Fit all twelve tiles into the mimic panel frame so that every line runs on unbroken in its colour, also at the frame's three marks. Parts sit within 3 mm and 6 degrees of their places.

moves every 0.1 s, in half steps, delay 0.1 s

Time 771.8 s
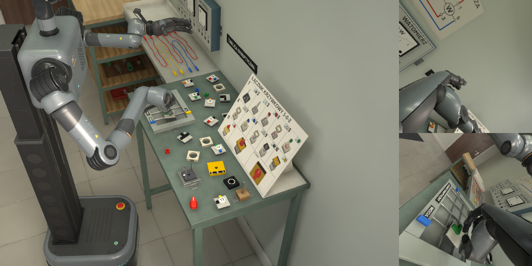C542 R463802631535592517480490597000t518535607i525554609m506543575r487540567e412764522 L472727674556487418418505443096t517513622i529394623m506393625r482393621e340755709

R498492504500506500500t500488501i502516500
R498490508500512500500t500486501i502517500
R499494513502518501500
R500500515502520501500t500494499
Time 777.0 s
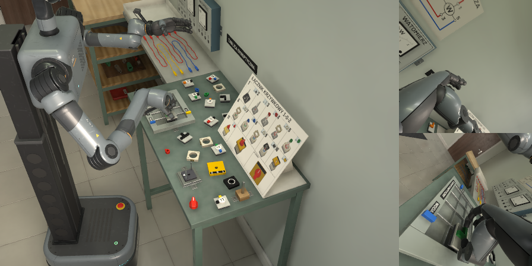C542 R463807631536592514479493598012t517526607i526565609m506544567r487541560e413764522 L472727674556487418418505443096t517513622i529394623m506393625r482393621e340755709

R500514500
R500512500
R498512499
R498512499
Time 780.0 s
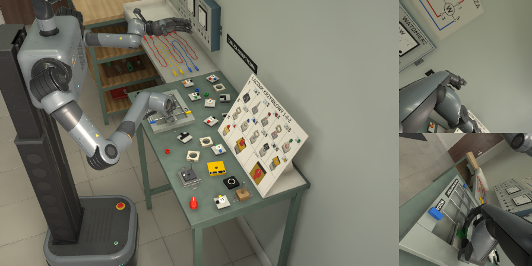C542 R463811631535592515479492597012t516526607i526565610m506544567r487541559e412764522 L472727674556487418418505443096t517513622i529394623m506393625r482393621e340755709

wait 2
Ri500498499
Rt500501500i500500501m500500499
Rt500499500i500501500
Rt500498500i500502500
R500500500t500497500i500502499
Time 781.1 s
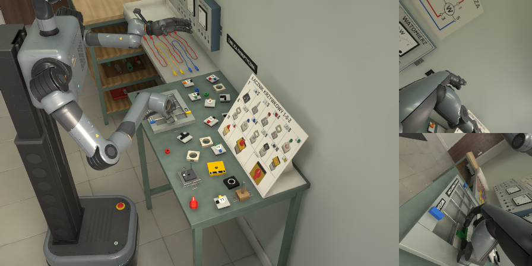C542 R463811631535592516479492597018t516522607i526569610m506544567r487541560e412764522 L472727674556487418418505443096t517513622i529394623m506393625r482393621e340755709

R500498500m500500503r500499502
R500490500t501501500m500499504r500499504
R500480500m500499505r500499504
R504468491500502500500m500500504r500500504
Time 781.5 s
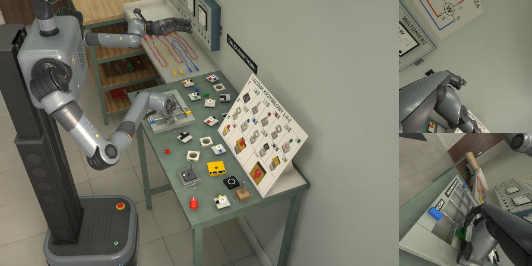C542 R463809630535592516479492597018t517522607i526570609m506544571r487540563e413764522 L472727674556487418418505443096t517513622i529394623m506393625r482393621e340755709

R511456476500504500500m500500503r500500503
R521454455499508502500t500499501i500501500m500500502
R533458429500514504500e490482456
R539468412500518504500t500499500m500500501
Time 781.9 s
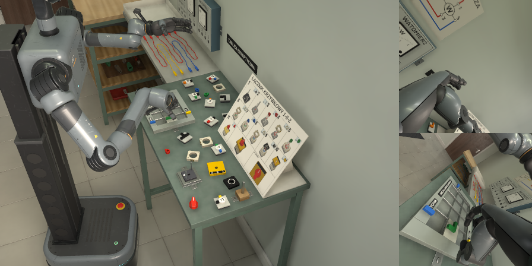C542 R467800623535593514483492598018t517522608i526571609m506543574r487540566e413761518 L472727674556487418418505443096t517513622i529394623m506393625r482393621e340755709

R541476407500520504500
R542480405498520504500
R544484406498518504500
R544488406500518504500
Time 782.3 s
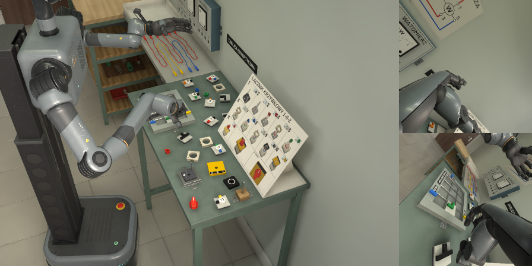C542 R476795603534594508498492600019t517522607i526571609m506544575r487540566e409756506 L472727674556487418418505444096t517513622i529394623m506393625r482393621e340754709

R544490406500520504500
R545492404501520503500
R543494403501520503500
R543496403498520504500
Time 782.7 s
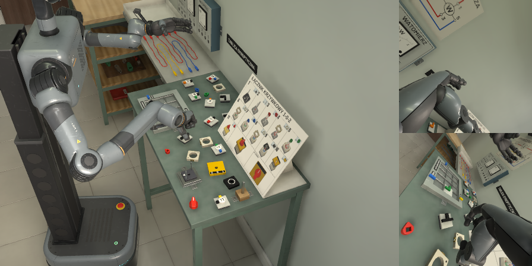C542 R485793582533594504512491599019t517522607i526571609m506544575r487540566e405750497 L472727674556487418418505444096t517513622i529394623m506393625r482393621e340754709

R545496404498520504500
R545498404500520504500
R543500403500518504500
R543500403501518503500
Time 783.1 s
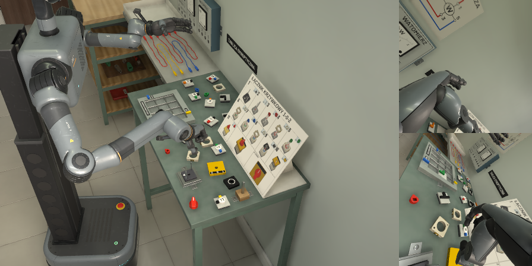C542 R495793561530596500527492596019t517522607i526571609m506544575r487540566e402744491 L472727674556487418418505443096t517513622i529394623m506393625r482393621e340755709

R542502405501520503500
R542504405501520503500
R544506406501520503500
R544508406500520504500
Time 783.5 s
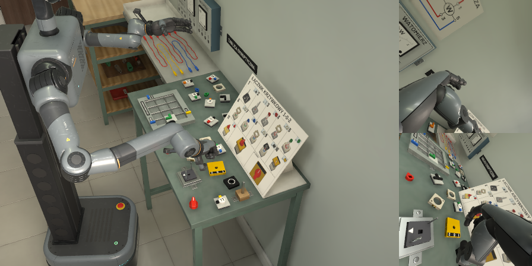C542 R504793540527596497541491591019t517522607i526571609m506544575r487540566e401741488 L472727674556487418418505443096t517513622i529394623m506393625r482393621e340755709

R542510405500518504500
R541516407501518503500
R540524408501520503500
R532536427501516503500
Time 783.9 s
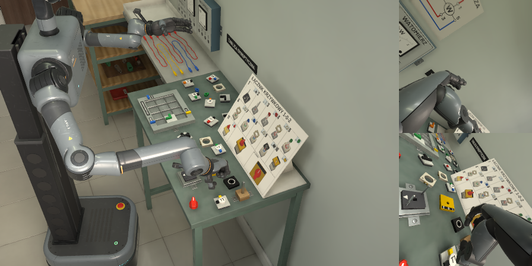C542 R515797516523597494555492583019t517522607i526571609m506544575r487540566e405740490 L472727674556487418418505443096t517513622i529394623m506393625r482393621e340755709

R518552462
R506552487
R501538498
R499520502
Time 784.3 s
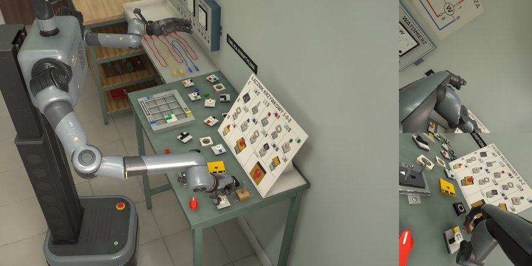C542 R517807511522597494558492581019t517522607i526571609m506544575r487540566e408743494 L473727674556487418418504443096t517513622i529394623m506393625r482393621e340755709

hold
hold
hold
R502502496500502500500
R501508494
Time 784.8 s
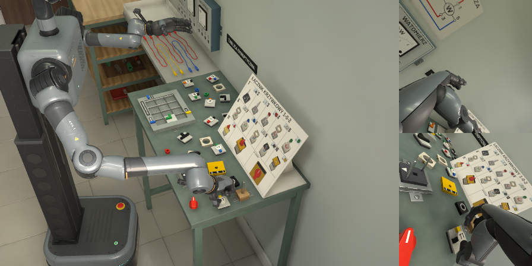C542 R517808511523597493558492581019t517522607i526571609m506544575r487540566e408744495 L472727674556487418418505443096t517513622i529394623m506393625r482393621e340755709

R502514496
R501516498
R500514500498500499500
R500510500
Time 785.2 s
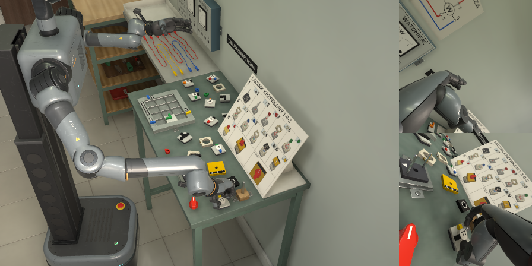C542 R517811510522597493559492581019t517522607i526571609m506544575r487540566e409745496 L472727674556487418418505443096t517513622i529394623m506393625r482393621e340755709

hold
R500502500
Rt500502501i500497500
Rt500505501i499495500
hold
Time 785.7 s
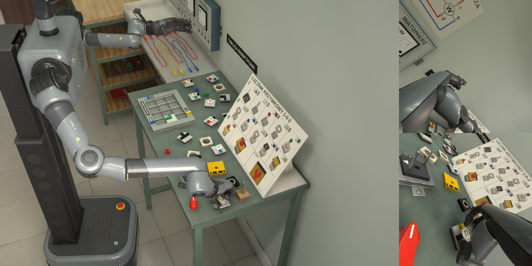C542 R517812510523597493559492581019t517522607i526571609m506544575r487540566e409745496 L472727674556487418418505443096t517513622i529394623m506393625r482393621e340755709

Ri499495500
Rt500502500i499495500
Ri499495500
Rt501498499i500499499
Rt501501499i500498498m500500498r500500499
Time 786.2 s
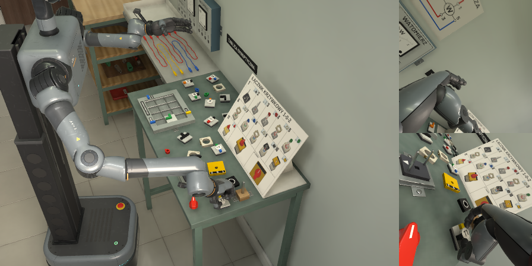C542 R517812510523597493559492581011t517526608i525563609m506544575r487540566e409745496 L472727674556487418418505443096t517513622i529394623m506393625r482393621e340755709

Rt501504498i500496497m500500497r500500497
hold
Rt501505499i500494498m500500497r500500497
Rm500500497r500500497
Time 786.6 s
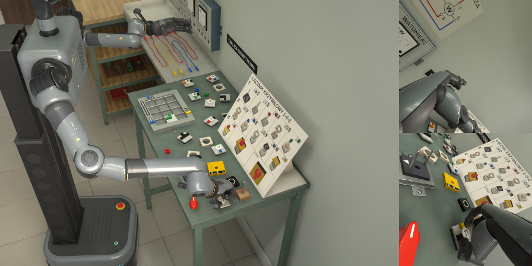C542 R517812510523597493559492581010t517527607i525563608m506544572r487540564e409745496 L472727674556487418418505443096t517513622i529394623m506393625r482393621e340755709

Rt500502500i499496500m500500497
Rt500501500i500497500m500500497r500500497
Ri500497499m500500497r500501498
R500500500t501502499i500496498
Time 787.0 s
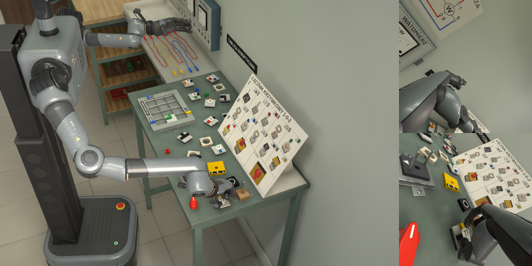C542 R517812510523597493559492581010t517527608i525563609m506544568r487541560e409745496 L472727674556487418418505443096t517513622i529394623m506393625r482393621e340755709

R500492500t501503499i500495498m500501498r500501499
R499482502t501501499i500497499r500501499
R497464512501504498500t500501499
R490452526500510500500m500500501r500500501
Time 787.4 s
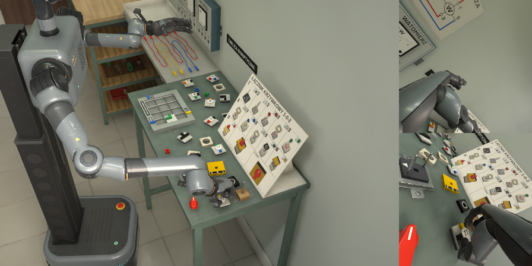C542 R517810511523597493559492580010t517527608i525564609m506545566r487542559e409745495 L473727674556487418418505443096t517513622i529394623m506393625r482393621e340755709

R480454557500522500500
R471462586500530500500i500496498
R465474600500534500500
R465480603500536500500t501502499r500500499
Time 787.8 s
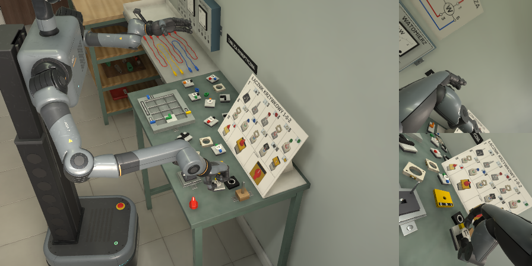C542 R512800524521597488572493569010t517527607i525563609m506544567r487542560e402743490 L472727674556487418418505444096t517513622i529394623m506393625r482393621e340755709

R465486605502536501500i500495498m500500499
R465486603500536500500t501503499m500500498r500501498
R466488601500538500500t500504498i499494497m500500497r500501498
R468490602500538500500t500505498r500501498
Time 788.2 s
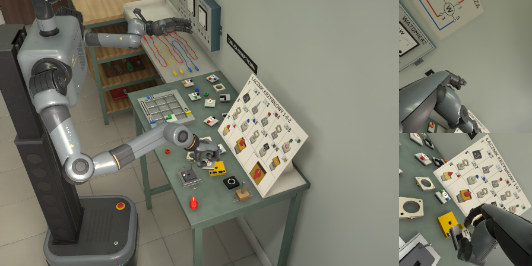C542 R504797547516597483588493547010t517527607i525563609m506545566r487542558e398754496 L472727674556487418418505443096t517513622i529394623m506393625r482393621e340755709

R465494603500536500500
R465494603500536500500
R465496603498536499500
R465498603497536501500
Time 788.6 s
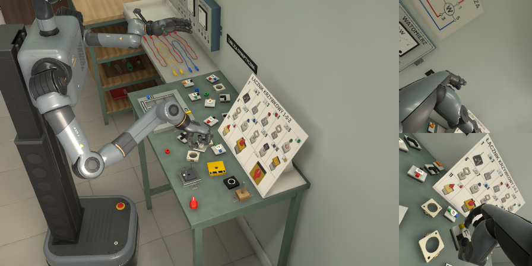C542 R496796569511597480598493520010t516528607i525563609m506544564r486543557e401765511 L472727674556487418418505443096t517513622i529394623m506393625r482393621e340755709

R465498603499536502500
R466500601500536500500e527516594
R464502602500536500500e525508598
R465504600500536500500e520502604
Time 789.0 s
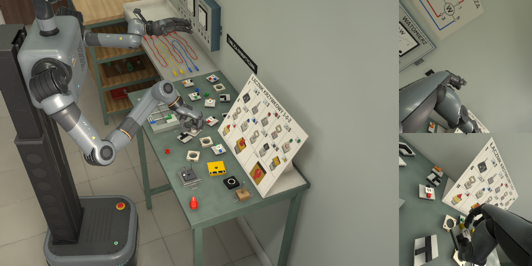C542 R488796591504597478600494493010t516528607i525563609m506544564r486543557e407771532 L472727674556487418418504443096t517513622i529394623m506393625r482393621e340755709

R465504600500536500500e514496608
R465508600500536500500e512488607
R465512600502534501500e523474597
R466514597502534501500e531462585
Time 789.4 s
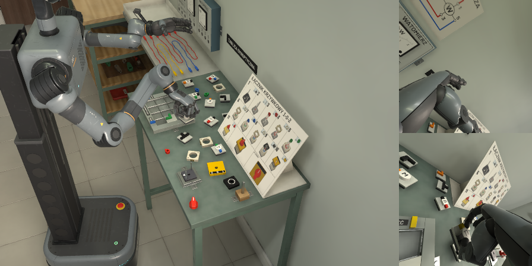C542 R480798613497597477594495466010t516528607i525563609m506544564r486543557e410770555 L472727674556487418418505443096t517513622i529394623m506393625r482393621e340755709

R472518580500530500500e529458571
R479520561500524500500e520464556
R487520538502514501500e512476536
R493516519502506501500e506488516
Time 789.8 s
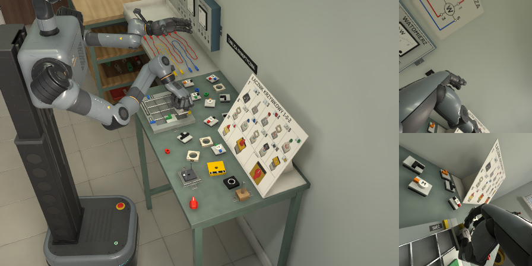C542 R474802630492597478584495447010t516528607i525563609m506544564r486543557e416761573 L472727674556487418418504443096t517513622i529394623m506393625r482393621e340755709

R497510505502502501500e502496505
Rt502502499i500495498e502498501
R500500500t502500500i500497499
Rt501500500m500500502r500499502
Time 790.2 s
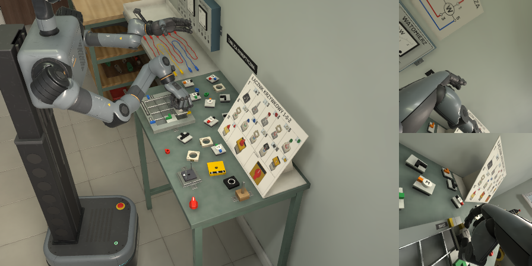C542 R474804631492597479584495446010t517528607i525563609m506544564r486543557e416760574 L472727674556487418418505443096t517513622i529394623m506393625r482393621e340754709

R500500500
R498506499502502496500m500500503r500499502
R498514499503504495500e503500497
R498518499e508498497
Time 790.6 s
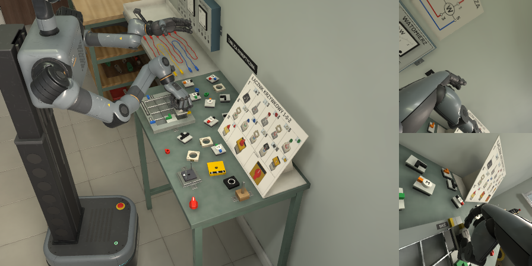C542 R473805631493598480583494445011t517527608i525563609m506544566r487542559e416760573 L472727674556487418418505443096t517513622i529394623m506393625r482393621e340754709

R501518498e508496497
R500518500e507496499
R500516500500500500500e507496499
R500512500e507496499
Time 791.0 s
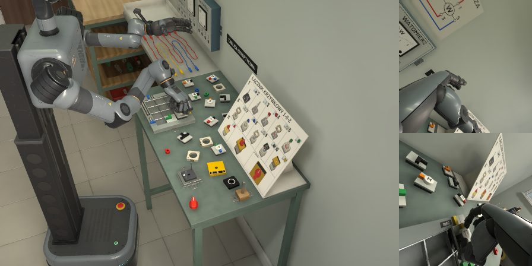C542 R473809631494598480583494444011t517527608i525563609m506544567r487542559e417760573 L473727674556487418418505443096t517513622i529394623m506393625r482393621e340754709

R500512500e507496499
R500512500e507496499
R501514498t501502499r500500501e507496499
hold
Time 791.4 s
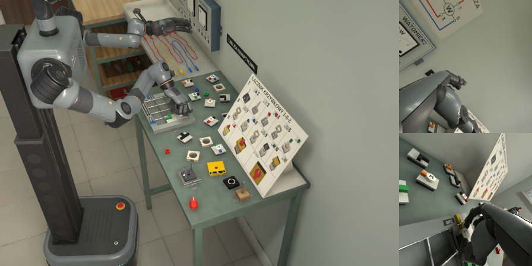C542 R473811631494598480583494444011t517527608i525563609m506544567r487542559e419759572 L472727674556487418418505443096t517513622i529394623m506393625r482393621e340755709

Rt501501499
R500502500t501501499i500496498
Rt501502499i500495498m500500499r500500499
Ri500496499
R500500500t500501500i500499500
Rt500499500i500501500m500500501r500500501e508494497
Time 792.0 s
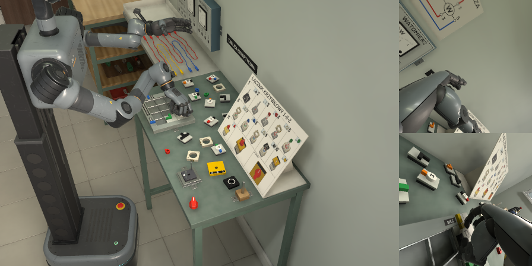C542 R473812631494598480583494444010t517527607i525563609m506544566r487542559e419758572 L472727674556487418418505443096t517513622i529394623m506393625r482393621e340755709

Rt500498500i500501500m500500501r500500501
Rt500497500i500502500
Rt500497500i500503500
R500500500t500496500i500504500
hold
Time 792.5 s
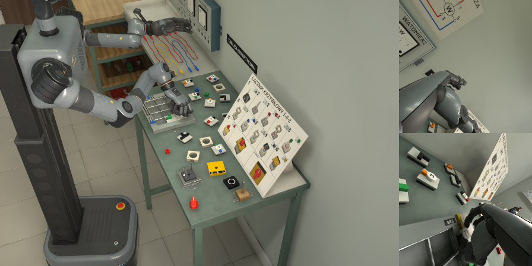C542 R473812631494598480583494444014t516524607i526566609m506544567r487542560e420758572 L472727674556487418418505443096t517513622i529394623m506393625r482393621e340754709

hold
R500498500t501498500
R500496500e510494498
R500486500t501501500m500500502r500500501e516488494
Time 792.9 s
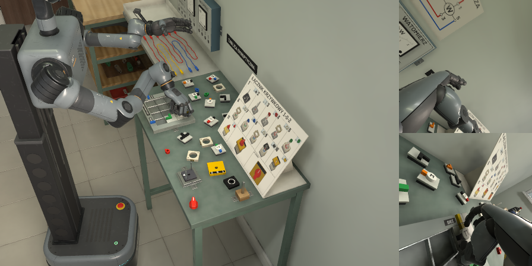C542 R473812631494598480583494444019t517521607i526569609m506544567r487542560e421757571 L472727674556487418418505443096t517513622i529394623m506393625r482393621e340755709

R501474498t500502501m500499504r500499504e518486491
R501456494m500500505r500499505e528480482
R503440484500498500500t500498500i500504500m500500505r500499505e538472469
R507434457498492499500t500492500i501510500m500500504e559452435
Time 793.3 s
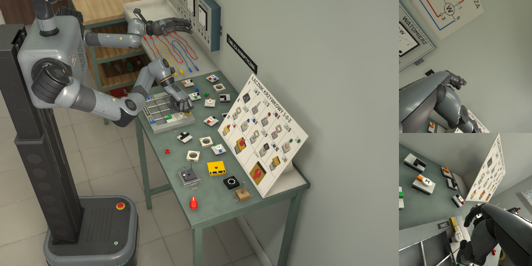C542 R474804630494598480583494445017t517523608i526569609m506544571r487541564e425755569 L472727674556487418418505443096t517513622i529394623m506393625r482393621e340755709

R509440427497486501500t500486508i501515508e567438403
R511452406497484503500r500500501e549452390
R512462398497482503500t500493506e523470387
R510470397497480503500t500497502e506478388
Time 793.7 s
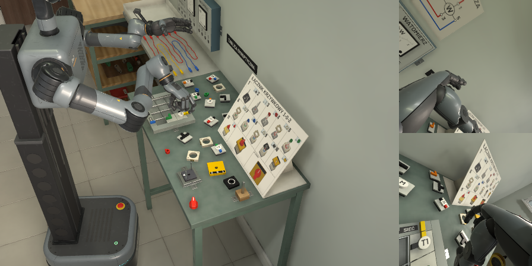C542 R476792614497597478588493454037t517510615i527584616m506544575r487540566e437744550 L473727674556487418418505443096t517513622i529394623m506393625r482393621e340755709

R510476397495480502500e494476389
R512480398495480502500e486470392
R513484396495480502500e477466392
R514486394497482501500e466462392
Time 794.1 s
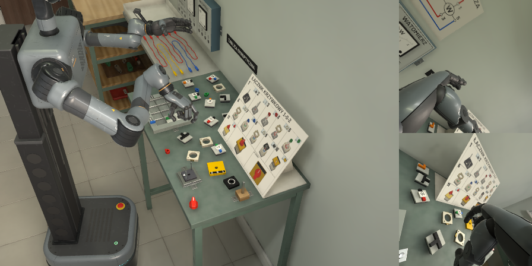C542 R478787592500597475595492469039t517508616i527584617m506544575r487540567e436739526 L472727674556487418418505444096t517513622i529394623m506393625r482393621e340754709

R512486393497482501500e458458397
R511488395496480500500e449454401
R511490395496480500500e441450409
R512490393496480500500e432444413
